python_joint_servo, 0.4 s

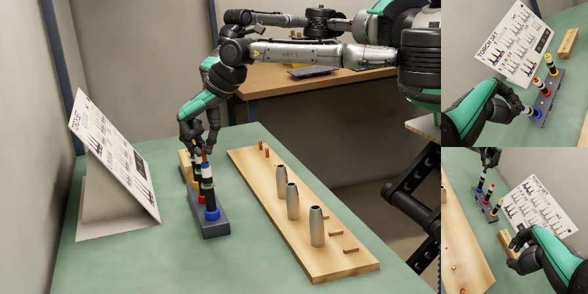R joints 101 73 -82 104 93 -64 1, 529 -287 184, 0 0 -100, 86 50 0, 17, tips 15 31 124, 24 63 126, 6 63 125, -10 40 66, -21 39 59. L joints 107 33 -94 75 91 -58 10, 645 92 172, 0 1 -100, -84 54 1, 0, tips 16 -41 123, 23 -52 125, 5 -56 125, -10 -42 56, -22 -42 51. Torso joints 249. Base. Camera 774 1106 519, -15 -93 -32, -97 20 -12
right.servo_j([1.762, 1.280, -1.434, 1.811, 1.630, -1.121, 0.014])
right.gripper.move(0.017)
right.move_thumb(0.015, 0.031, 0.124)
right.move_index(0.024, 0.063, 0.126)
right.move_middle(0.006, 0.063, 0.125)
right.move_ring(-0.010, 0.040, 0.066)
right.move_little(-0.021, 0.039, 0.059)
left.servo_j([1.860, 0.573, -1.636, 1.302, 1.584, -1.006, 0.181])
left.gripper.move(0.000)
left.move_thumb(0.016, -0.041, 0.123)
left.move_index(0.023, -0.052, 0.125)
left.move_middle(0.005, -0.056, 0.125)
left.move_ring(-0.010, -0.042, 0.056)
left.move_little(-0.022, -0.042, 0.051)
torso.move(0.249)
base.move(0.000, 0.000, 0.000)

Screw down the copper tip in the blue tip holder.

right.servo_j([1.762, 1.279, -1.434, 1.809, 1.631, -1.121, 0.012])
right.move_index(0.024, 0.064, 0.126)
right.move_ring(-0.010, 0.040, 0.065)
left.servo_j([1.729, 0.397, -1.402, 0.846, 1.943, -1.291, -0.853])
left.move_thumb(0.016, -0.051, 0.119)
left.move_index(0.022, -0.047, 0.123)
left.move_middle(0.005, -0.049, 0.122)
left.move_little(-0.021, -0.041, 0.051)
